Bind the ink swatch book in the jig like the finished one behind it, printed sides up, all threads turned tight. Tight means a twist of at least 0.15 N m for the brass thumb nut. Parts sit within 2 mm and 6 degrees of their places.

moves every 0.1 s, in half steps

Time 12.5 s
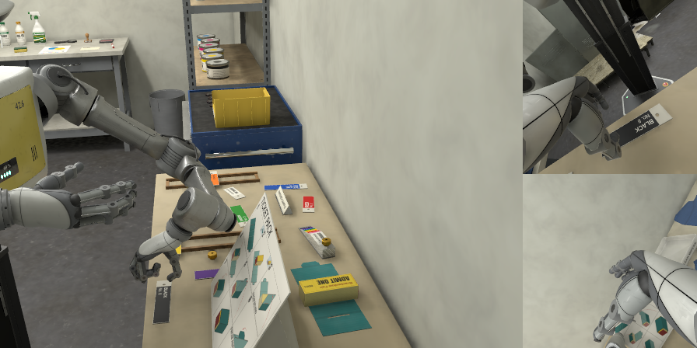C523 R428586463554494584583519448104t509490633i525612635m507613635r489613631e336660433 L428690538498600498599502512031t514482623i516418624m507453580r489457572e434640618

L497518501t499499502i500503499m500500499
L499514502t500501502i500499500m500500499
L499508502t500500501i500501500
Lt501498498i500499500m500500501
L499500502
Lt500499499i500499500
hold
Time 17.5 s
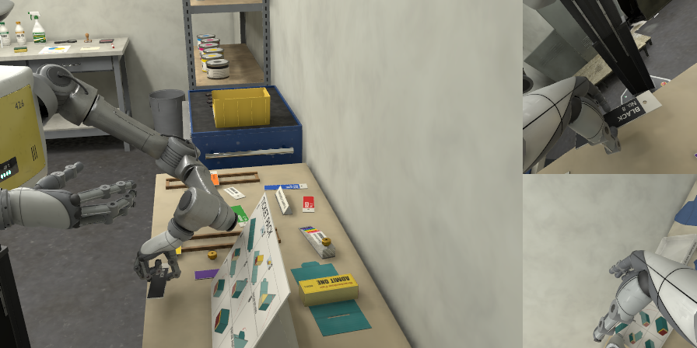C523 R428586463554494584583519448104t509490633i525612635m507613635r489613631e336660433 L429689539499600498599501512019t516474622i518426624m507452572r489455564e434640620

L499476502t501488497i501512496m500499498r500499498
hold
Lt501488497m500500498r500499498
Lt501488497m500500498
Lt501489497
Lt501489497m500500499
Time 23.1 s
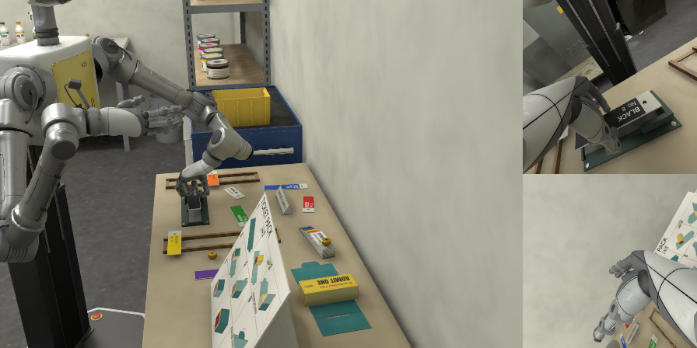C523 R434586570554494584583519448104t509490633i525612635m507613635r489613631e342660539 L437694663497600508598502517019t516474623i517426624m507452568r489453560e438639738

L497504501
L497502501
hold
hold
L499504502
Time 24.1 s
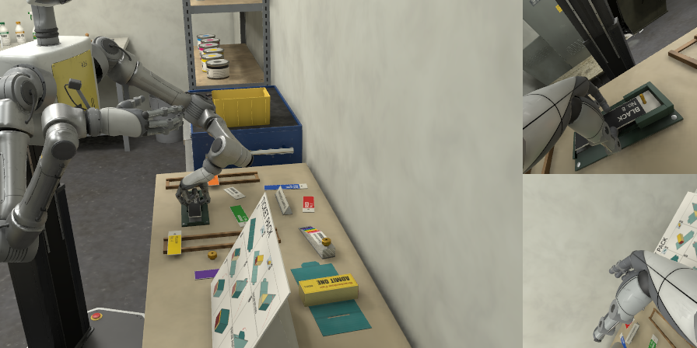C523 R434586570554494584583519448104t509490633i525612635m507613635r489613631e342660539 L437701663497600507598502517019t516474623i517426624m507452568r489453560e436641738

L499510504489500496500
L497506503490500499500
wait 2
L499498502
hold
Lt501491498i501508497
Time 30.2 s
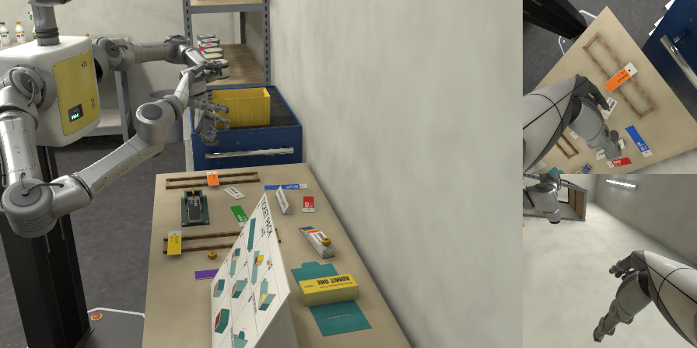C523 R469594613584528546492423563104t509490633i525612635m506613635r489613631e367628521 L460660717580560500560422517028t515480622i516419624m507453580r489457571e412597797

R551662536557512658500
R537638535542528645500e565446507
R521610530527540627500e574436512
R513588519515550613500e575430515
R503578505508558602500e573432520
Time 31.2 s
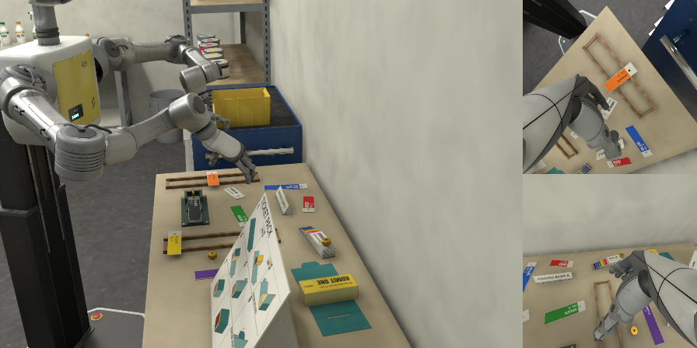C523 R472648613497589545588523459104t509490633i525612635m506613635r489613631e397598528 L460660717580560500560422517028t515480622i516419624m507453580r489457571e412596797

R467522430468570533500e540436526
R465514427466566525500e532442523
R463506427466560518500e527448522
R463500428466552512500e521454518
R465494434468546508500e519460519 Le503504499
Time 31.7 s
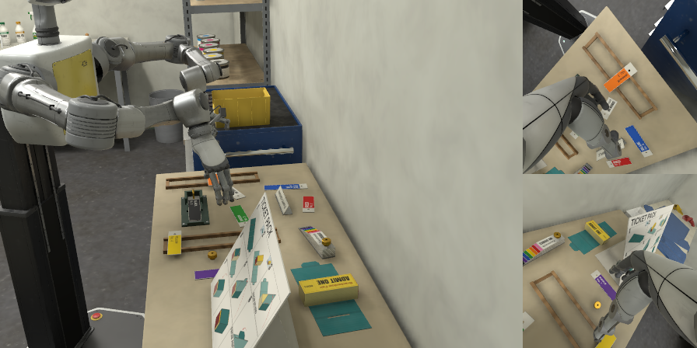C523 R464652593498598521544520413104t509490633i525612635m506613635r489613631e403583532 L460660717580560499560422517028t515480622i516419624m507453580r489457571e412596797

R469490441471540505500e516466516
R474486451473532504500e513472513
R479486461478524501500e512478515
R484490472483516501500e508488509
R491490482489510501500e508490509
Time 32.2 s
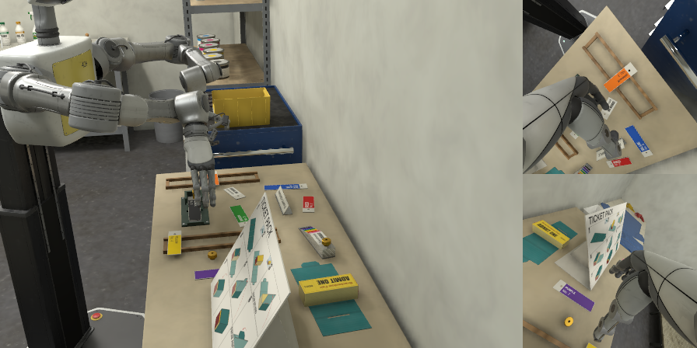C523 R458650580499600500518500402104t509490633i525612635m506613635r489613631e405576535 L460660717580560499560422517028t515480622i516419624m507453580r489457571e412596797

hold
hold
R498500499500500500500
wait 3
R496498499
R494498498
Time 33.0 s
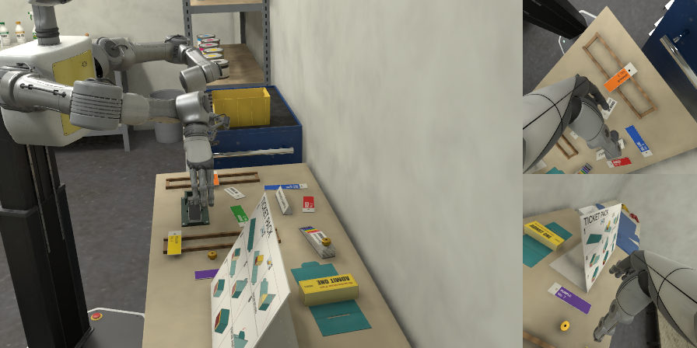C523 R458650579498600498516498401104t509490633i525612635m506613635r489613631e406576535 L460660717580560499560422517028t515480622i516419624m507453580r489457571e412596797

hold
R496498499
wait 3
Ri498500500m499491500r500497500
Ri496500500m499468493r499473500
Ri493500500m499444471r499442481
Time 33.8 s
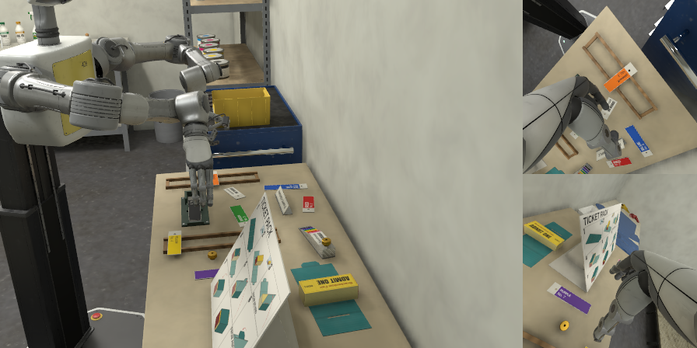C523 R457649579498600498516498401100t509490633i523612635m506599634r488605632e406576535 L460660717580560499560422517028t515480622i516419624m507453580r489457571e412596797

Ri494500500m501450453r500438454
Rm502471455r501463447
Rr501489462
Rr501499484
Ri499500500r501500494
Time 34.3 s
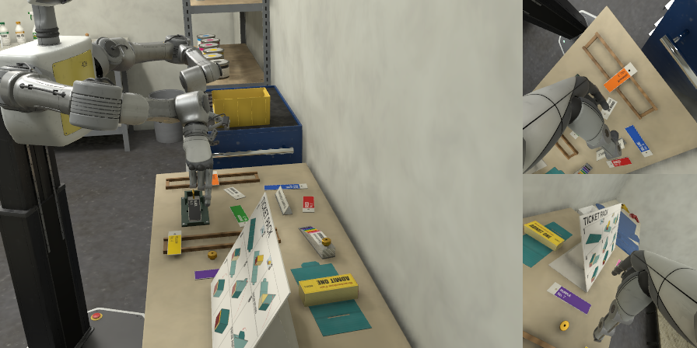C523 R457649579498600498516498401074t509490633i517612634m506548581r489543574e406576535 L460660717580560499560422517028t515480622i516419624m507453580r489457571e412596797

Rt500503501i499496501
R499512497t501506501i500491501e503498503
R503530497t501509501i500489501e511496512
R513560494t502510500i500489500e515516513
R520588490t502509499i500490498e519546519
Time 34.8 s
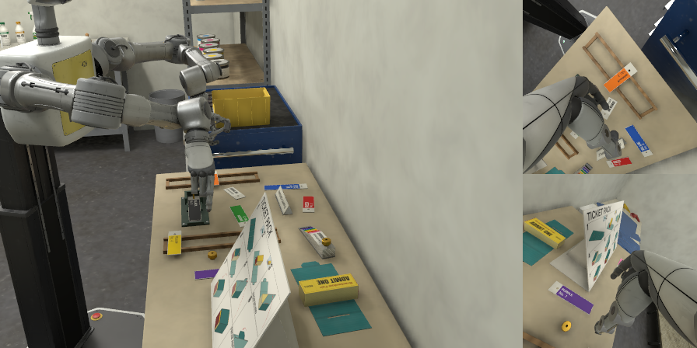C523 R458654579498600498516498401060t510498634i516601636m506547581r489544572e408576537 L460660717580560499560422517028t515480622i516419624m507453580r489457571e412596797

R521604488t502509499i500490495e517564518
R520596490t502509496i500490492e513564517
R515578492t502509492i500490490e511554516
R511564493t503510490i500496495e503554509
R508560494t502506494i500496497
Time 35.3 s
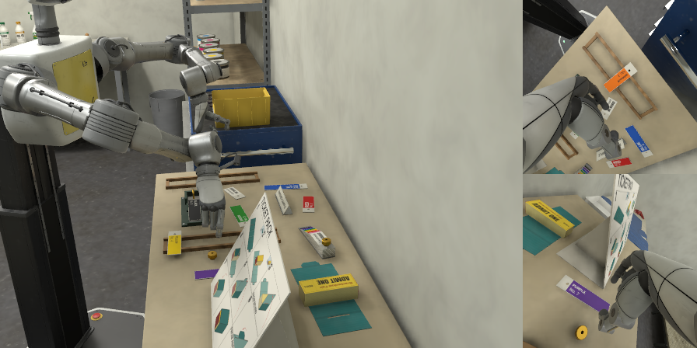C523 R464679577497600498516498401034t514515626i517583625m506547581r489544572e411591541 L460660717580561499560422517028t515480622i516419624m507453580r489457571e412596797

R511552493t501503496i500498499
R511552493t500501498
R510550495t500501499
R506538496t500500502i500499500
R503526497t500502502i501496499m500500498r500500498
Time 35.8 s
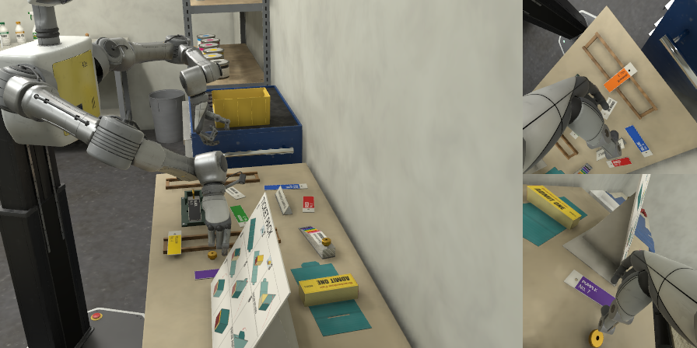C523 R467692576498600498516498401030t514518623i517581624m506547581r489544572e411601544 L460660717580561499560422517028t515480622i516419624m507453580r489457571e412596797

R501512498t500501500i500500499m500500499r500500499
Rt500501498i499502500
Rt500501498i499502500r500500501
hold
hold
R498506499
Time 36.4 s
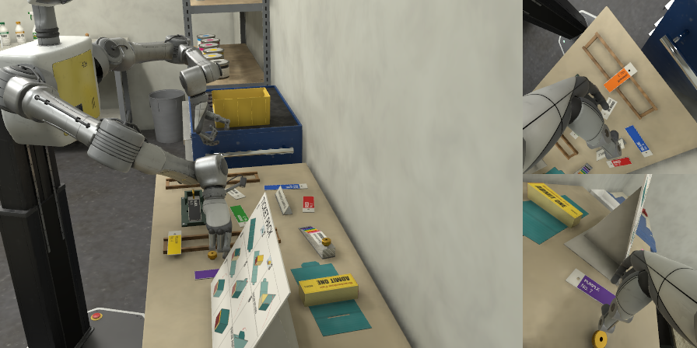C523 R468694576498600498516498401028t515520622i517581623m506547580r489544571e411602544 L460660717580560499560422517028t515480622i516419624m507453580r489457571e412596797

R501516498
R503532499501502498500
R503542499e506526519
R500544500
R500536500
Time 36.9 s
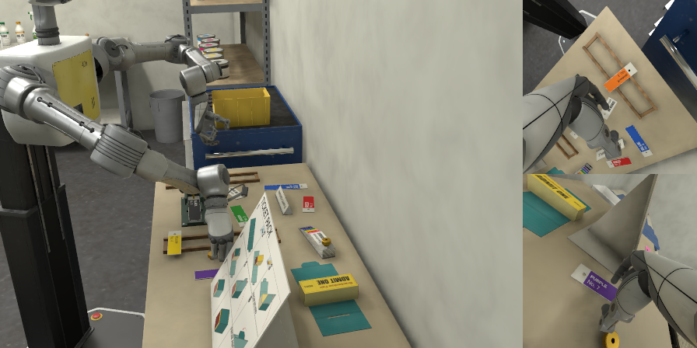C523 R469702575499600498515498401028t515520622i517581623m506547580r489544571e412607547 L460660717580560499560422517028t515480622i516419624m507453580r489457571e412596797

R498526499
R498512499
R497504497
hold
Ri500500501
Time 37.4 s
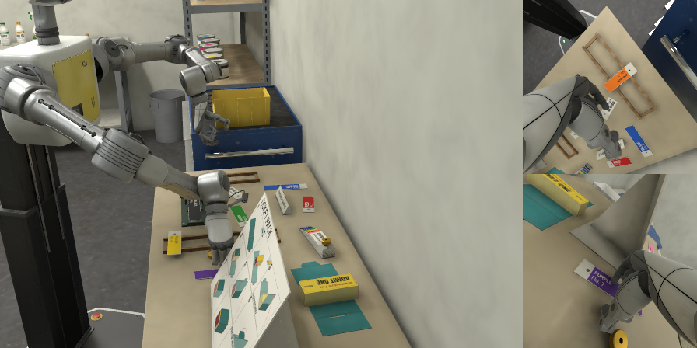C523 R469706576499600498515498401028t515520622i517581623m506547580r489544571e412610548 L460660717580560499560422517028t515480622i516419624m507453580r489457571e412596797

hold
Ri500501501
R497502501
R496502505i500501501
R495502515
R494502523
R493502527
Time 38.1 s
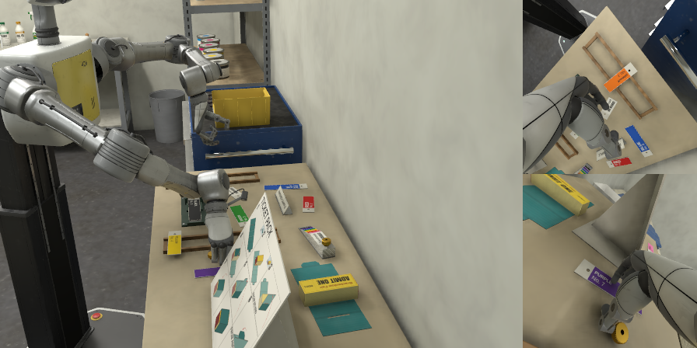C523 R468706579499600498515498401028t515520622i517582623m506547580r489544571e412610549 L460660717580560499560422517028t515480622i516419624m507453580r489457571e412596797

R494502525
R494498519
R495492509
R498484493
R501478477e500478487
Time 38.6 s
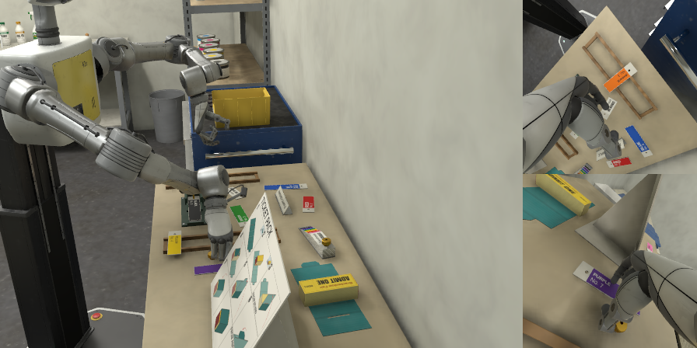C523 R468704582499600498515498401028t515520622i517581624m506547580r489544571e413610550 L460660717580561499560422517028t515480622i516419624m507453580r489457571e412596797

R502478469
R501484471
R500490481
hold
hold
hold
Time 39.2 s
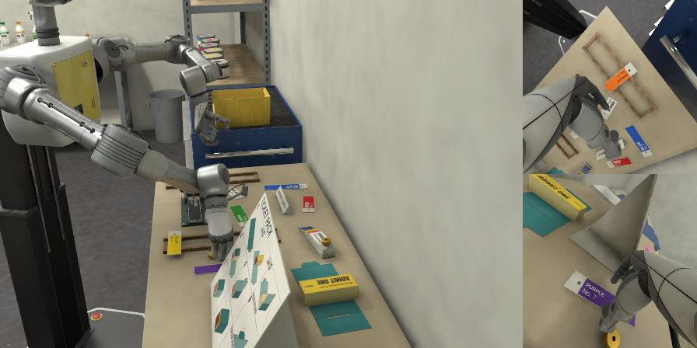C523 R469701576499600498515498401028t515520622i517581624m506547580r489544571e412606547 L460660717580560499560422517028t515480622i516419624m507453580r489457571e412596797

R496502499
R496504499500498500500
R496508499
R496514499500496500500
R496520499
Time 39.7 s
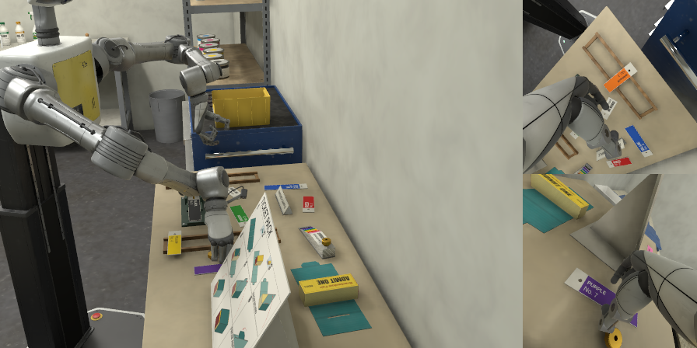C523 R468704576499600498517498401028t515520622i517581624m506547580r489544571e412608547 L460660717580560499560422517028t515480622i516419624m507453580r489457571e412596797

R498522499
R498516499
R498508499
hold
hold
R497504497t500503500i500496500
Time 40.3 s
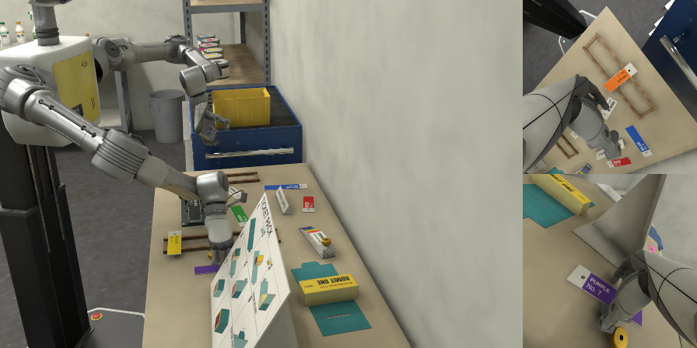C523 R468706576499600498517498401028t515520622i517581624m506547580r489544571e412610548 L460660717580560499560422517028t515480622i516419624m507453580r489457571e412596797

R497506497t501504500i501495500
hold
R498506499t501504500i501495500
hold
Rt500504501i500496501
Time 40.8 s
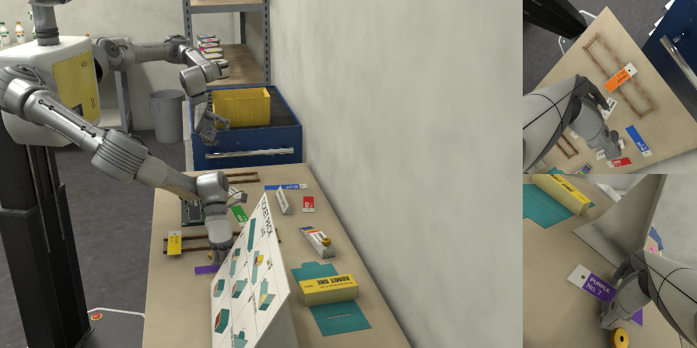C523 R469707576499600498517498401021t515525621i517577623m506547580r489544571e412610548 L460660717580560499560422517028t515480622i516419624m507453580r489457571e412596797

R496506501i500496501
Rt500499500i500500501
R496506499t500503499i501496498m500500499r500500499
R496504499t500503499m500500497r500500497
R496500499t500505500i500495499
R496492499t500504500m500500497r500500497
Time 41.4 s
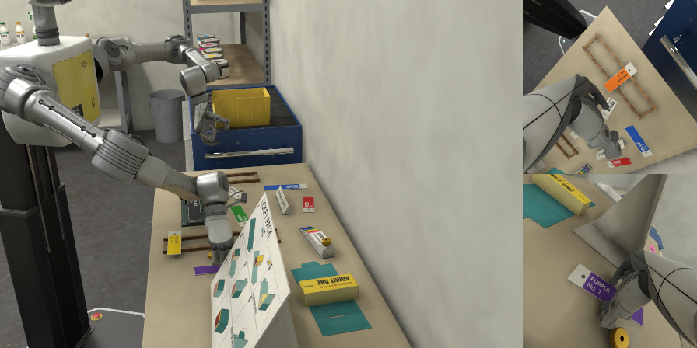C523 R469707576499600498517498401019t516526621i518575623m506548578r489544569e412610548 L460660717580561499560422517028t515480622i516419624m507453580r489457571e412597797

R496476499t500504500m500500498r500500497
R496456501t500506499i501494499m501500498e504470493
R494438513500494500500t500507498i501493498m501500497r500501498e507458492
R488430530500486500500t500508498r500501498e508456494
R482434555500472500500t500509498i501491497m500500497r500501498e509462499
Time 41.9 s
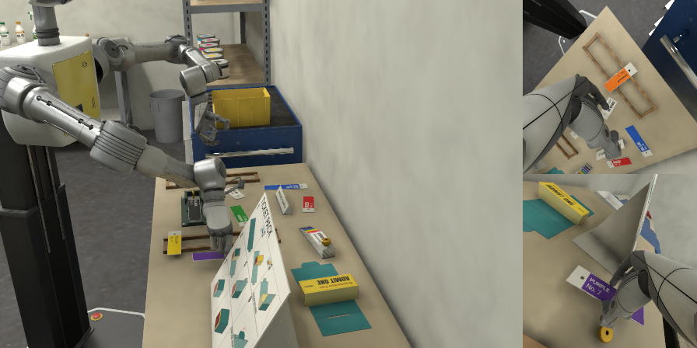C523 R467695579499600498522498402019t516526622i517575624m507548573r489545565e412602545 L460660717580561499560422517028t515480622i516419624m507453580r489457571e412596797

R475446580500460500500t501510498r500501498e512470508
R468464601501450498500t501511498i502490497m500500498r500501498e518482521
R464478614501444498500t501511497i502489496m500500498e523494533
R462490620503442499500t501512497i502487496m500501498r500500498e527498541
R463496623503442499500t501513496m500501498r500500498e528502547
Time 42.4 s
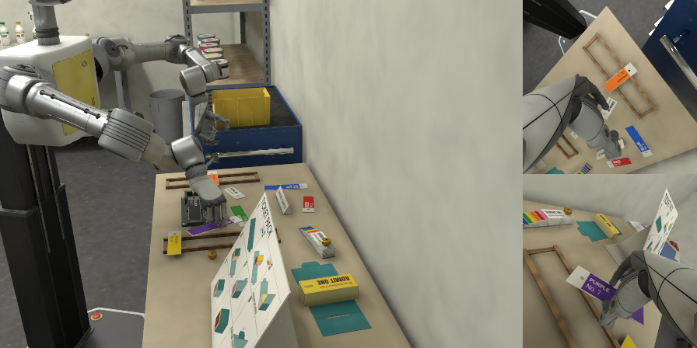C523 R460686606502600498562497421019t516526622i518575624m507548570r489546562e417598551 L460660717580560499560422517028t515480622i516419624m507453580r489457571e412596797

R461500622503440499500t501512497e527508551
R461500622503440499500t501512497m500500499r499501499e527506553
R462500620502440501500t501511497i502488496m500500499e526504555
R462500620504440501500t501511497i502489496e525502559
R464500621504440499500t501511497e524498561
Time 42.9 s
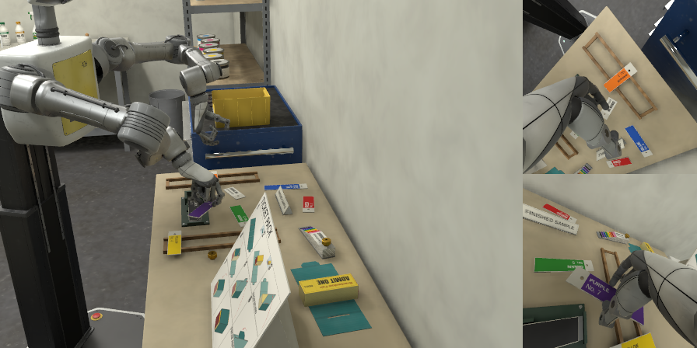C523 R451687634502600500591498459019t516526623i518575624m507549568r489547561e424599566 L460660717580560499560422517028t515480622i516419624m507453580r489457571e412596796

R464498621504440499500t501510497i501490496e522500566
R466498613504444499500t501510497e518502561
R470498597504452501500t501510497e514496551
R479498569504464501500t501510497
R485498544502478501500
